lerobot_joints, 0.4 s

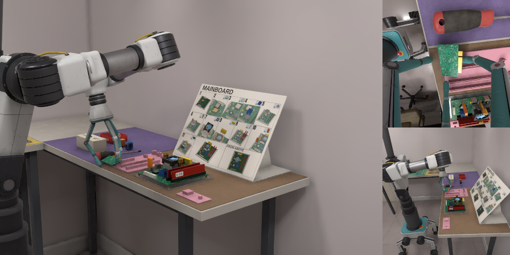R joints 107 6 -109 99 -86 85 -51, 428 52 22, 7 -24 -97, 77 -60 20, 72, tips 0 -42 199, 36 21 199, -37 21 199. Torso joints 271. Base. Camera -540 -1380 510, 67 71 -21, 73 -69 0
{"j1.pos": 107.0, "j2.pos": 6.3, "j3.pos": -109.0, "j4.pos": 98.5, "j5.pos": -85.7, "j6.pos": 85.1, "j7.pos": -51.5, "grip.pos": 41, "thumb_x.pos": 0.0, "thumb_y.pos": -42.2, "thumb_z.pos": 199.0, "index_x.pos": 36.4, "index_y.pos": 21.1, "index_z.pos": 198.8, "middle_x.pos": -36.7, "middle_y.pos": 20.8, "middle_z.pos": 199.2, "t1.pos": 271.2, "forward.pos": 0.0, "left.pos": 0.0, "turn_left.pos": 0.0}

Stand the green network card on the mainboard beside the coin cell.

{"j1.pos": 107.0, "j2.pos": 6.6, "j3.pos": -108.9, "j4.pos": 97.3, "j5.pos": -85.7, "j6.pos": 85.3, "j7.pos": -52.9, "grip.pos": 41, "thumb_x.pos": 0.0, "thumb_y.pos": -42.4, "thumb_z.pos": 199.1, "index_x.pos": 36.6, "index_y.pos": 21.3, "index_z.pos": 198.8, "middle_x.pos": -36.7, "middle_y.pos": 20.5, "middle_z.pos": 199.3, "t1.pos": 271.2, "forward.pos": 0.0, "left.pos": -0.1, "turn_left.pos": 0.0}
